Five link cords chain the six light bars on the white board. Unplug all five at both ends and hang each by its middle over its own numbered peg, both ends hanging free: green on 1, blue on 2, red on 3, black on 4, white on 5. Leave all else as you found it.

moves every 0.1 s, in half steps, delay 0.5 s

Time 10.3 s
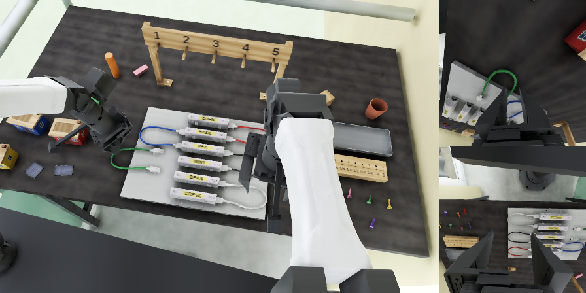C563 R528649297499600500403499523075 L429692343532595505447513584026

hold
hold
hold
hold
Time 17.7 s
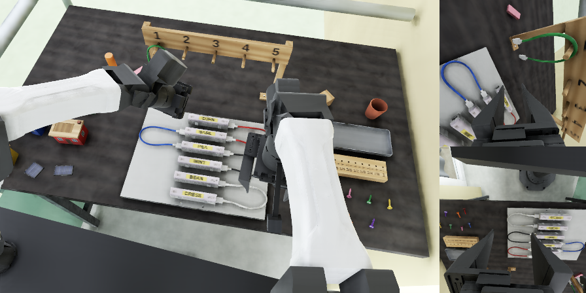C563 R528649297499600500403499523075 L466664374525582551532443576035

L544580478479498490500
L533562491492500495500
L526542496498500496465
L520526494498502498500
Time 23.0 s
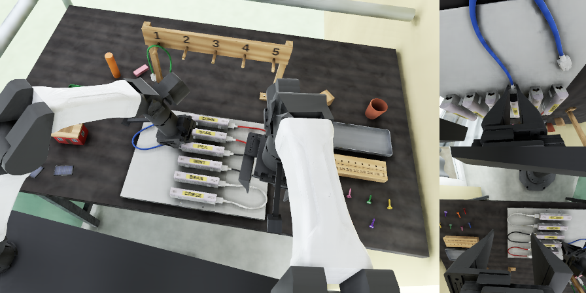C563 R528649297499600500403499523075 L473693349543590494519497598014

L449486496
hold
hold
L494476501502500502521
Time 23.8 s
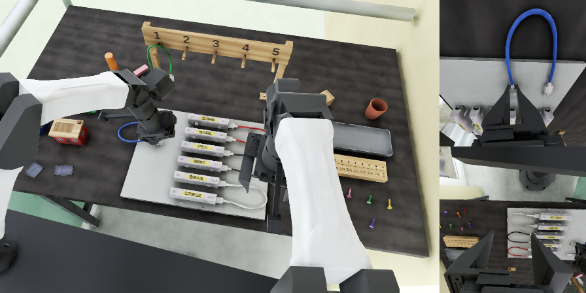C563 R528649297499600500403499523075 L457693351527596497506502600014

L445476541495460490500
L426496549489448491500
L416514549485440493500
L420518545485442493500
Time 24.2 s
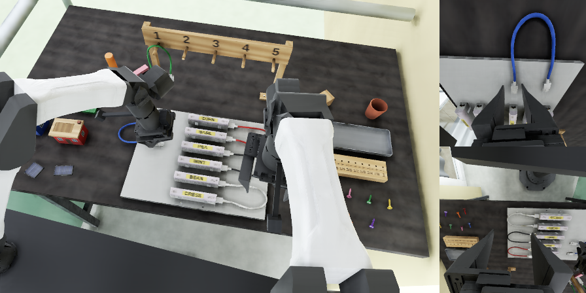C563 R528649297499600500403499523075 L455690351526596496505503600035

L431522538488450495500
L448522529490464495500
L464518519492474497500
L479516510
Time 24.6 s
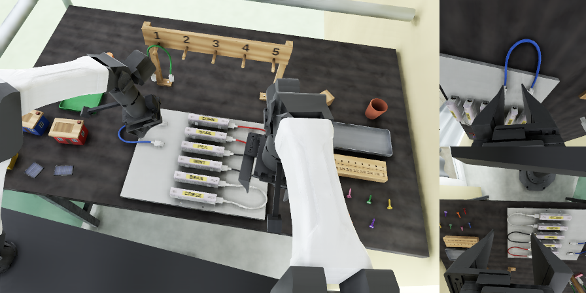C563 R528649297499600500403499523075 L446688358530595499482507598035

hold
L498512500496496498500
hold
L502508500498498500500
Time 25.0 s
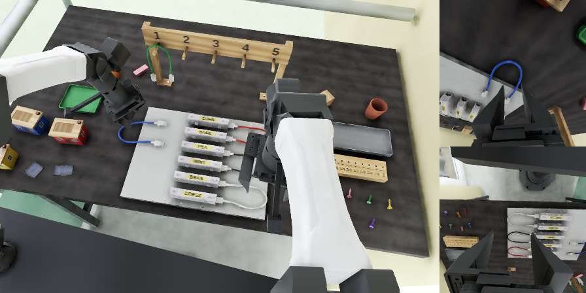C563 R528649297499600500403499523075 L435689365533594503456512589035

L498514496497494510500
L492522495496488520491
L486538497497482530500
L486552499497480534500
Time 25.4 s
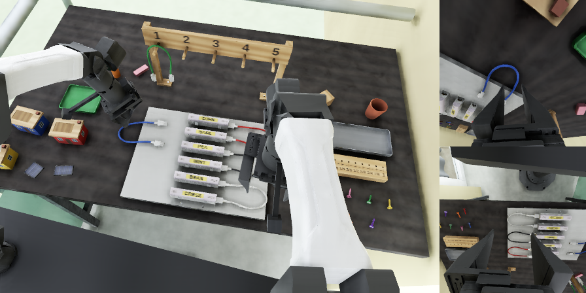C563 R528649297499600500403499523075 L433690366533594503453514587035

L490558499498484528500
L494554497
L498538496499496508500
hold
hold
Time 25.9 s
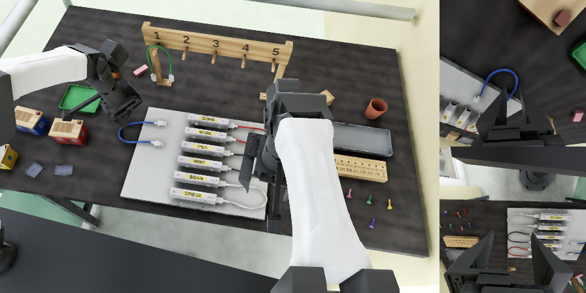C563 R528649297499600500403499523075 L431692365524597503447511584026

L500528498498500502474
hold
hold
hold
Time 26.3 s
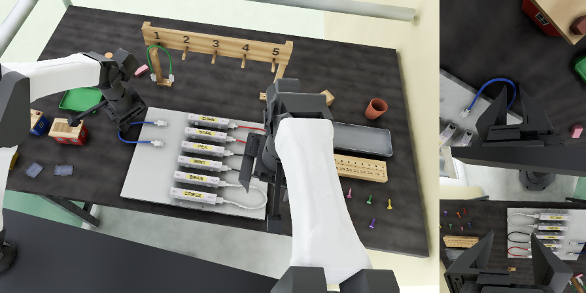C563 R528649297499600500403499523075 L430698365513599504440504580026

L503526490
hold
hold
hold
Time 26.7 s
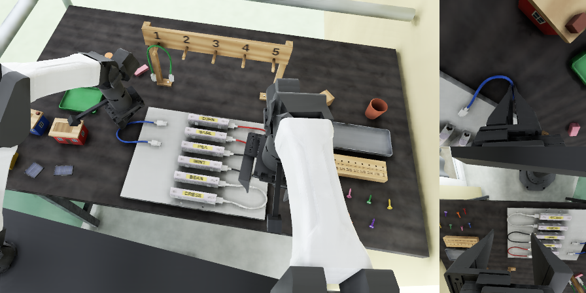C563 R528649297499600500403499523075 L430698366512599506440503580003

hold
hold
hold
hold
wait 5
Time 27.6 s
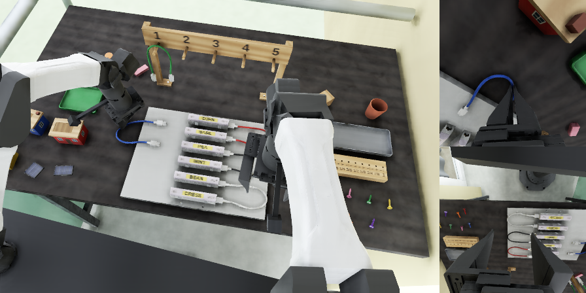C563 R528649297499600500403499523075 L430698366512599506440503580003

L506506496500504502500
L510484499506510503500
L514460499513516509500
L516436499519522514500
L524408502532530521500
L535392505540538527500
L543382508549544532500
L549382512553548536500
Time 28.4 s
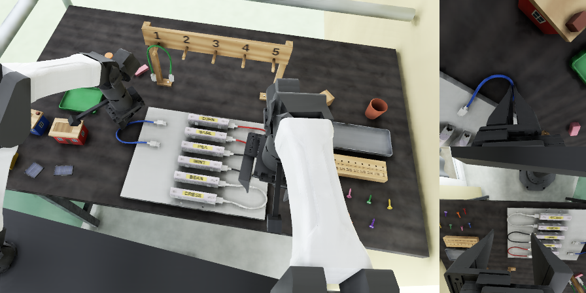C563 R528649297499600500403499523075 L430698366511599506441501581003

L553386511555550537500
L557392509556550539500
L565394508556550541500
L571398510556548539500
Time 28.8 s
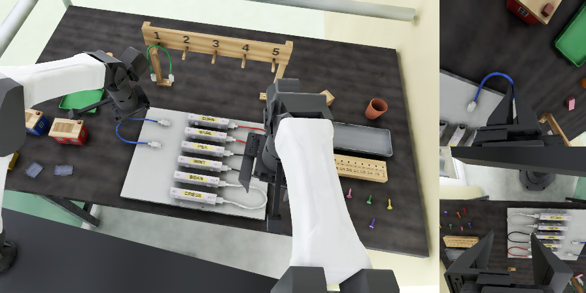C563 R528649297499600500403499523075 L434687366502598520456483588003

L582414519556548541500
L590430524554550542500
L601436533552548542500
L610446543552546540500
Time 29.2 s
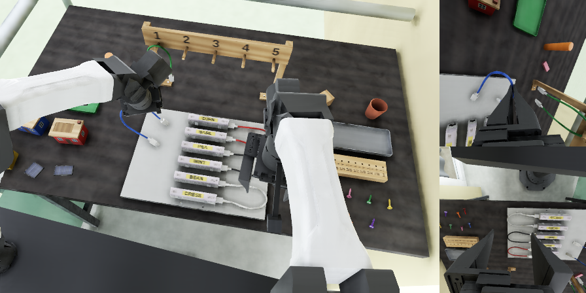C563 R528649297499600500403499523075 L443669368491586550489450586003

L607460559547540536500
L601470576541534531500
L594476584534530523500
L576482586527522516500
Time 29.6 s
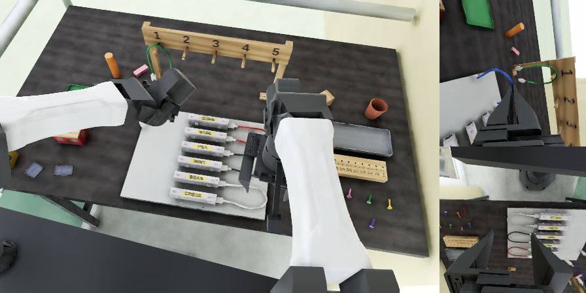C563 R528649297499600500403499523075 L456655371492564576527428564003

L551492584519514508500
L531502576512508505500
L515512559
L508520543
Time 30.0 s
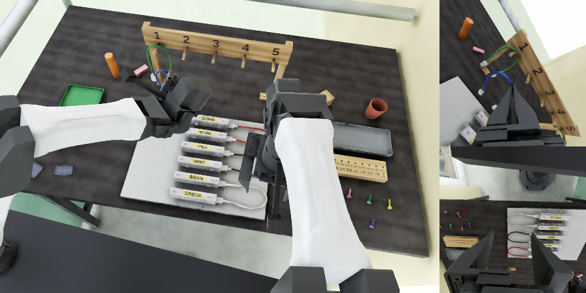C563 R528649297499600500403499523075 L474647381502540591555423533003

L504522528
L503518516
L503512510
hold
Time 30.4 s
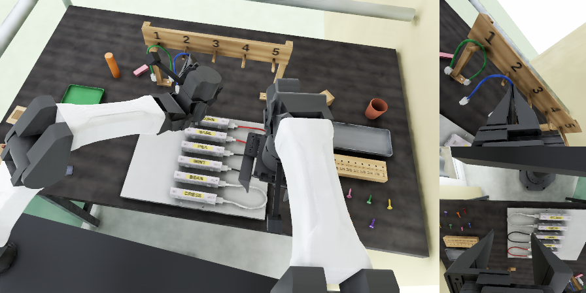C563 R528649297499600500403499523075 L484645394510529595564425516003

hold
hold
hold
hold
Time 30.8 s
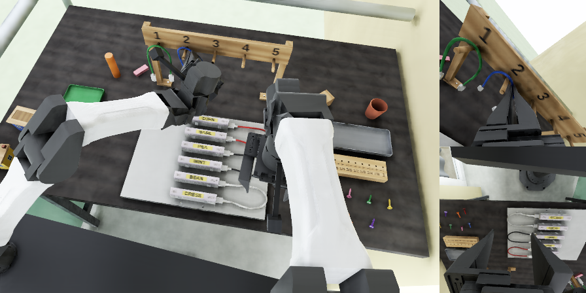C563 R528649297499600500403499523075 L485648399510528595564425516003

hold
hold
hold
hold
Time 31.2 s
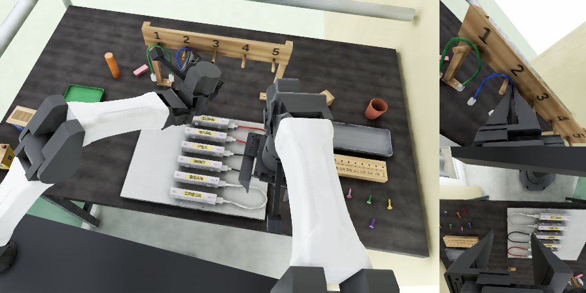C563 R528649297499600500403499523075 L485647399510528596564425515003

hold
hold
L500500500500500500500
hold
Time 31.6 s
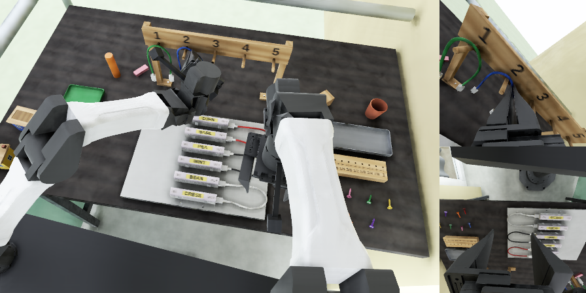C563 R528649297499600500403499523075 L485647399510528596564425515003

hold
hold
L500500500
hold
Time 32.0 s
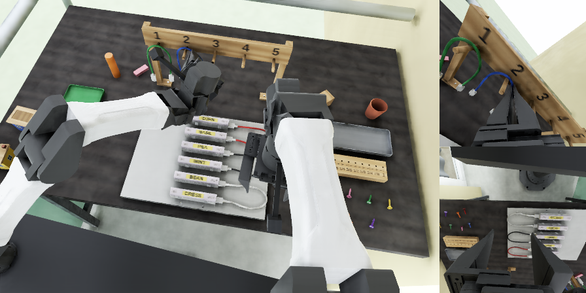C563 R528649297499600500403499523075 L485647399510528596564425515003

hold
hold
L500500500500500500527
hold
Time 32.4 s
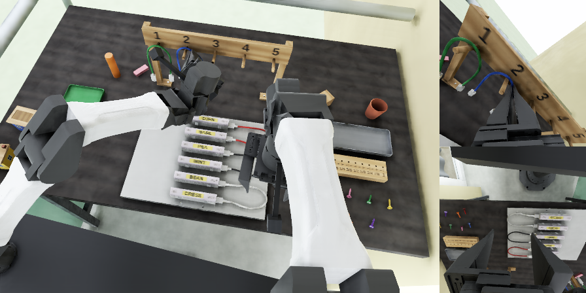C563 R528649297499600500403499523075 L485647399510528596564425515003

hold
hold
hold
hold
hold
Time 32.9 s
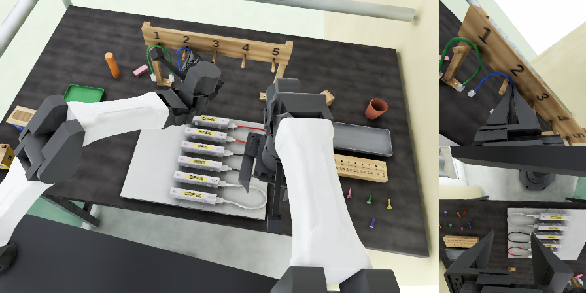C563 R528649297499600500403499523075 L485647399510528595564425515003

hold
hold
hold
hold
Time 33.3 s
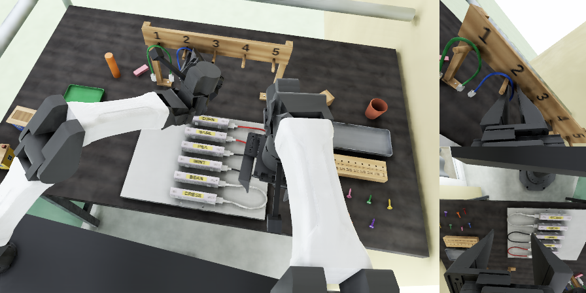C563 R528649297499600500403499523075 L485647399510528595564425515027

hold
hold
hold
hold
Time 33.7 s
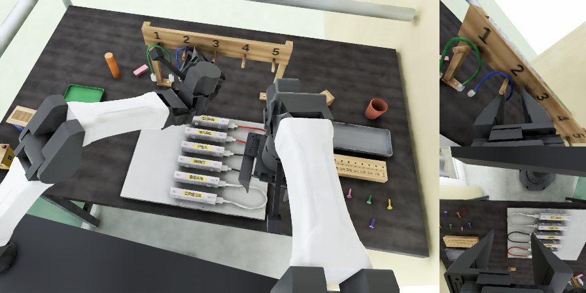C563 R528649297499600500403499523075 L485647399510528595564425515030

hold
hold
hold
R492506503504488504460 L498492482
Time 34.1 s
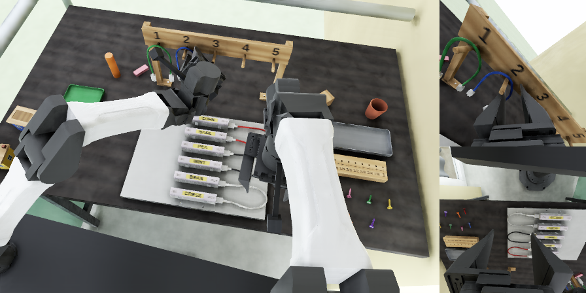C563 R528649297499600500403499523075 L485647399510528595564425515030

R487514507506476505500 L497486460502500498500
R481526516513456509500 L484480435502498496500
R476534522519438512500 L473472420501498494500
R474542526523424514500 L448466430497500490500
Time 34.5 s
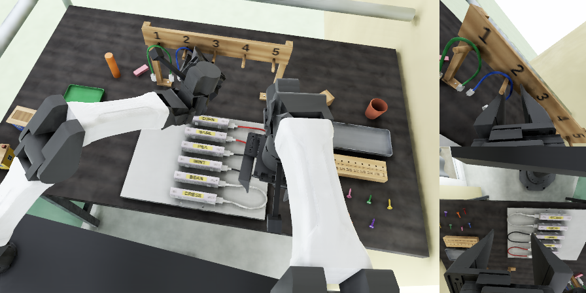C563 R528649297499600500403499523075 L485647399510528595564425515030

R472548528523418516500 L417466451495500486500
R471556531521414516500 L391474465491498485500
R469562531520414518500 L373482475488498483500
R467564531520414518500 L362488482487496483500
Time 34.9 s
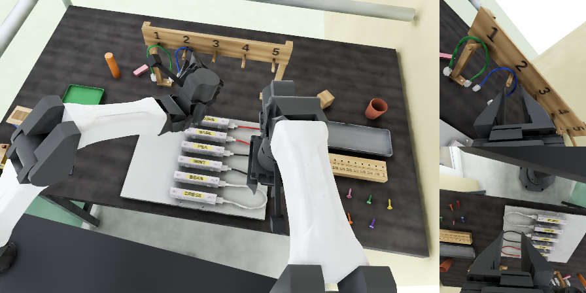C563 R526652299495600504400495507035 L484648392510529595564425516030

R467566531520412518500 L358490482487496483500
R467566531519412516500 L360492480485498485500
R467566531519414516500 L363492476483498485500
R464568529519420516500 L376494479485498487500
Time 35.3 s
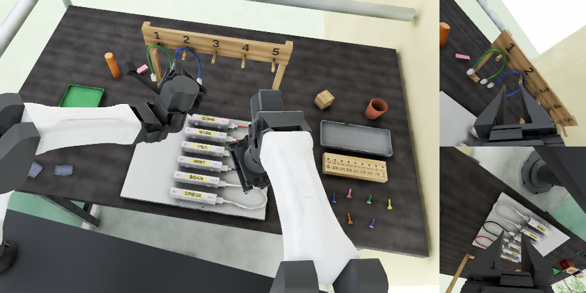C563 R522660304482598512409489459035 L470644384511532594560422520030

R464570525517428517500 L394496481487498489500
R466572519513442513500 L422502485489500491500
R469570513509458509500 L447504487
R474558504504476506500 L469504491
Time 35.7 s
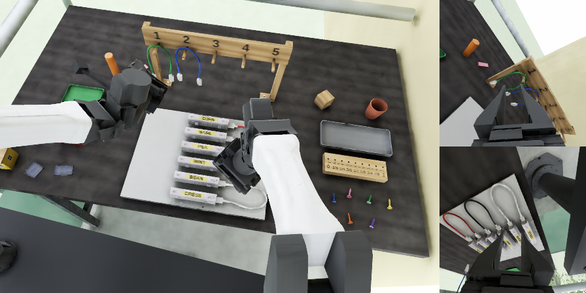C563 R517670310467594511442489419035 L447643381512539591553420527030

R482544500 L483504493496500498500
R488528497
hold
R494510495498498502500
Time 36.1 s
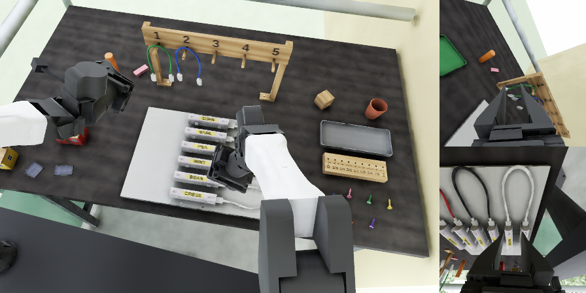C563 R511681315457590505479495402035 L430642378514544589548418533030

hold
R494512495
R492520497
R490528501
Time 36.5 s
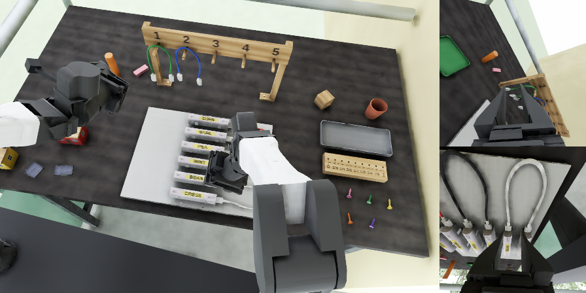C563 R509687316455589504485497401035 L428643378515545588547419534030

R488536505
R488542505
R490538503
R492530501
hold
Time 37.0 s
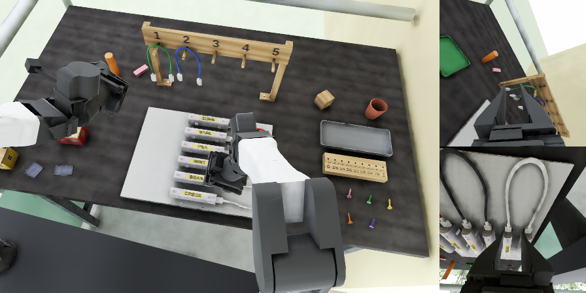C563 R509688316455589504485497401035 L428643378515545588547419534030

R494514495496500502500
hold
R494510495496500502465
R496508494498500502500
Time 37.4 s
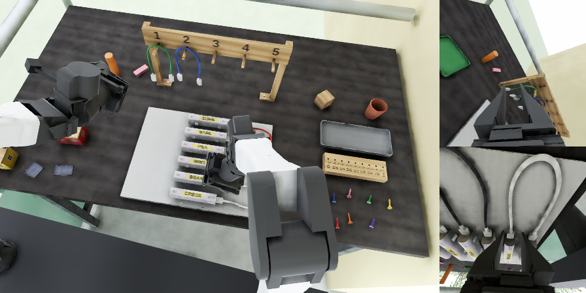C563 R508693318455589504486497401035 L428643378515545588547419534030

R496506496
hold
hold
hold
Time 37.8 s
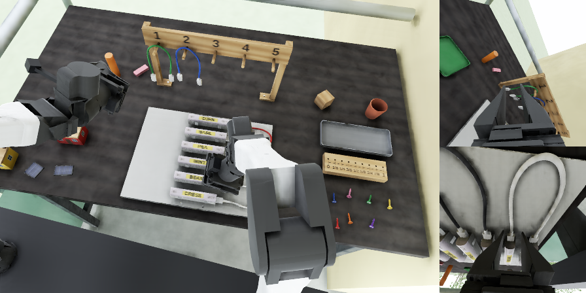C563 R507694318455589503486496401035 L428643378515545588547419534030

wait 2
R533494489497502488500
R571484488498506474500
R597480486497508462500
R621478484494514454500
R631480481494522448500
R634482476492528449500
R595486482495524464500
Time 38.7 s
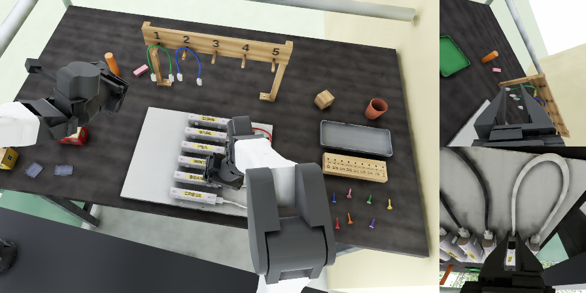C563 R508694319455589504486498401014 L428643378514545588547419534030

hold
hold
hold
R507498485
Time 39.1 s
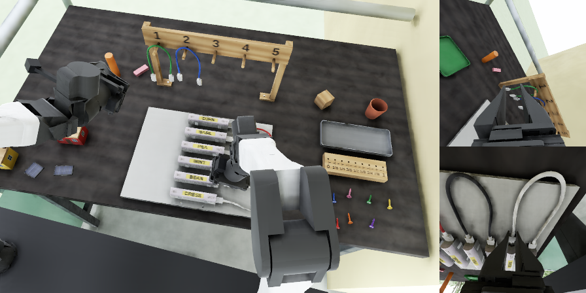C563 R519693318469595506481500402014 L428643378514545588547419534030

R505496488496500496521
R494488495498498496500
R484476501500498498500
R466462505502496502500
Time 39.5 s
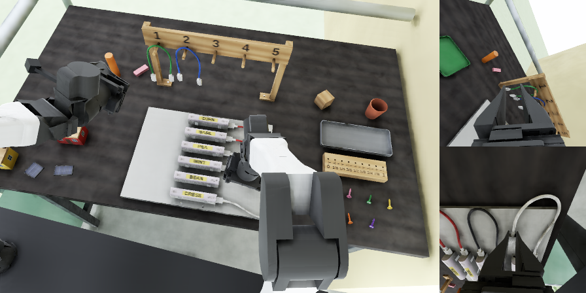C563 R526692317478597507474501403014 L428643378514545588547419534030

R454454504503496508500
R441460489506492518500
R431474470509486529500
R428492454509484535500
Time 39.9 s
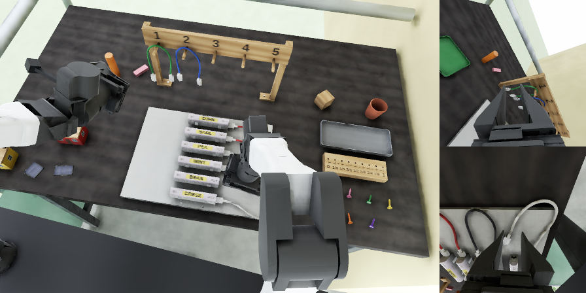C563 R526692316479598505475500403035 L428643378514545588547419534030

R429510448505484536500
R442532457500490526500
R455546470495496516500
R470542482
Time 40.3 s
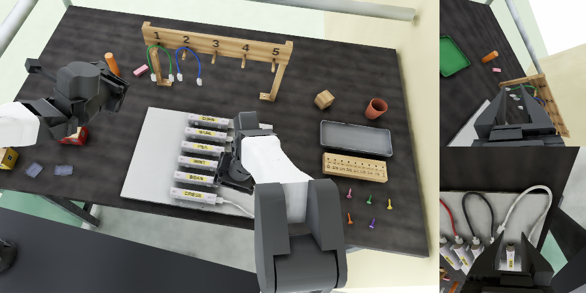C563 R519687315473596505478499402035 L428643378514545588547419534030

R481536490
hold
hold
R495510492
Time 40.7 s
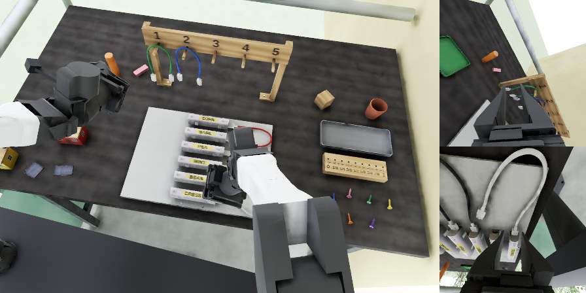C563 R508689307456590504486498401035 L428643378514545588547419534030

R495508492496500502465
R495508492
hold
hold
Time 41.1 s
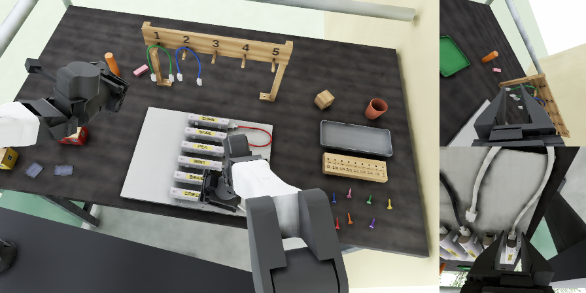C563 R506693306455589504486497401035 L428643378514545588547419534030

hold
hold
R530500493499502488500
R562492495500504474500
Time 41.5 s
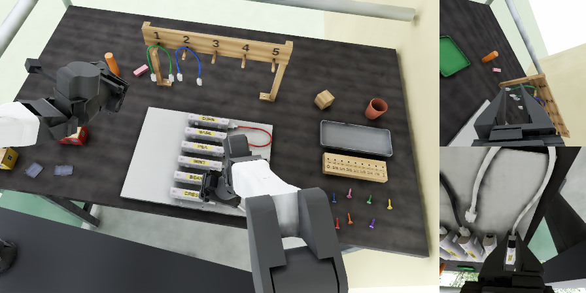C563 R506694307454589504486497401014 L428643378514545588547419534030

R586490495499506464500
R606488493498512456500
R616488492498520452500
R620490490498526450500
R604492493498524456500
R549496488496512476500
R519498484
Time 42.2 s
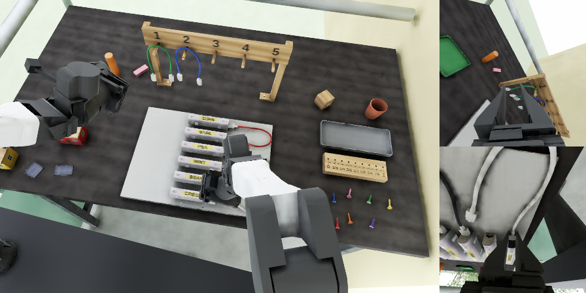C563 R507694307456590504487498401014 L428643378514545588547419534030

hold
hold
hold
R507488493498502496521
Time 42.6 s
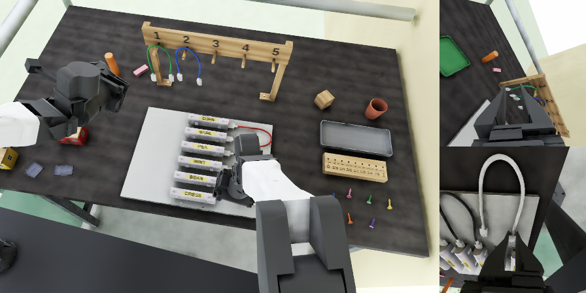C563 R520693307473596508477502403014 L428643378514545588547419534030

R510476497500502498500
R516462503500504502500
R525452510501512506500
R544464516495526510500
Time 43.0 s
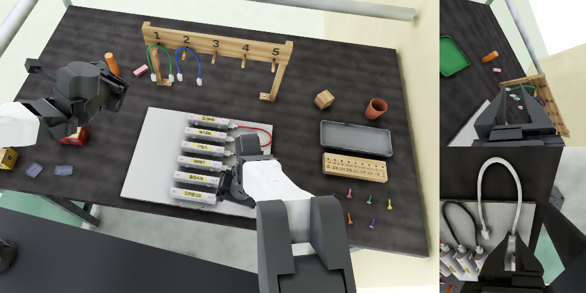C563 R522693307477597508476502403014 L428643378514545588547419534030

R562484517489542513500
R582500519485556517500
R592510518486562519500
R590512516486560519500
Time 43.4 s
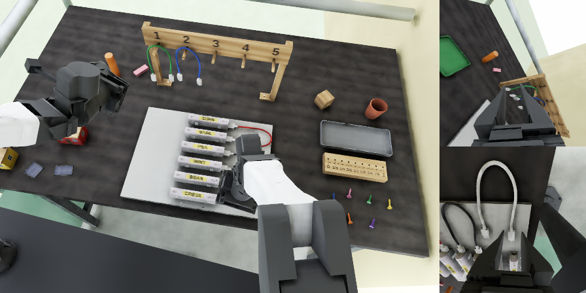C563 R523691305477597506475500403035 L428643378514545588547419534030

R578508515487552517500
R557506513491540513500
R537504511495528508500
R521502506497516506500
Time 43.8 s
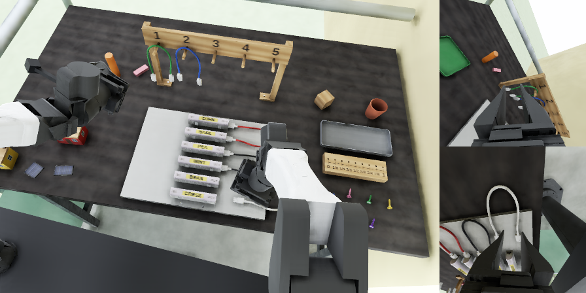C563 R532687308473596507456494410035 L428643378514545588547419534030

hold
hold
hold
hold
